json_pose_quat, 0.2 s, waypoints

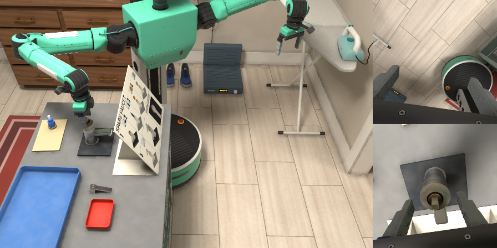R 382 -513 150, -1 0 -100, -87 50 0, 68. L 510 468 266, 0 0 -100, 0 -100 0, 110. Base. Camera 1519 -688 1187, -61 36 -70, 50 87 1
{"right": {"position": [0.382, -0.513, 0.150], "rotation": [0.003, 0.501, -0.865, 0.001], "gripper": 0.068}, "left": {"position": [0.510, 0.468, 0.266], "rotation": [0.001, -1.000, -0.001, 0.000], "gripper": 0.110}, "base": [0.000, 0.000, 0.000]}

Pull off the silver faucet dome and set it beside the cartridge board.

{"right": {"position": [0.382, -0.513, 0.129]}}
